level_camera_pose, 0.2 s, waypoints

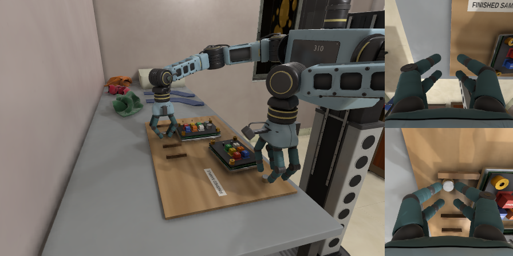R -112 375 819, 2 100 -7, 95 0 30, 22, tips 18 -20 130, 19 18 130, -19 17 129, -19 -17 130. L 195 310 460, 0 100 0, -27 0 96, 28, tips 18 22 131, 19 -22 131, -19 -22 131, -19 22 131. Base. Camera 403, 0 39 92, 100 0 0
R472594455502600493595500530022t500500500i500500500m500500500r500500500 L549578365500600500473500596028t500500500i500500500m500500500r500500500 B500500500

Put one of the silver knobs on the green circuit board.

R473594455502600493595500530029t500497501i500504501m500505502r500494502
